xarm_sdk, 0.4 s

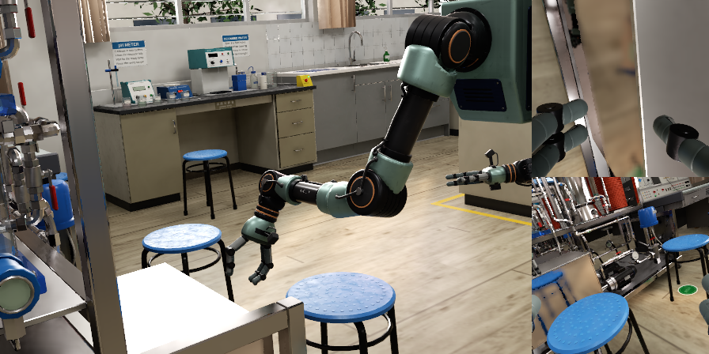R 466 -338 721, 62 79 -7, 76 -61 -23, 126, tips 0 -75 146, 12 74 147, -12 74 147. L 491 467 633, 9 47 -88, 17 86 48, 53, tips 0 36 145, 12 -34 147, -12 -34 147. Camera -676 1174 1180, 81 -55 -22, -58 -81 -7
right.set_servo_cartesian([465.8, -338.5, 720.8, -106.7, -76.0, -21.9])
right.set_gripper_position(850)
right.move_thumb(0.0, -74.9, 145.6)
right.move_index(11.5, 73.6, 146.7)
right.move_middle(-11.5, 73.6, 146.7)
left.set_servo_cartesian([491.4, 467.1, 633.5, 151.5, -0.1, 169.2])
left.set_gripper_position(356)
left.move_thumb(0.0, 35.6, 145.3)
left.move_index(11.5, -34.3, 146.7)
left.move_middle(-11.5, -34.3, 146.7)

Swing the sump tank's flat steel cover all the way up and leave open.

right.set_servo_cartesian([465.3, -338.0, 690.2, -106.8, -76.0, -21.8])
left.set_servo_cartesian([490.9, 467.1, 604.0, 151.5, -0.2, 169.2])
left.set_gripper_position(357)
left.move_thumb(0.0, 35.8, 145.3)
left.move_index(11.5, -34.3, 146.1)
left.move_middle(-11.5, -34.3, 146.1)
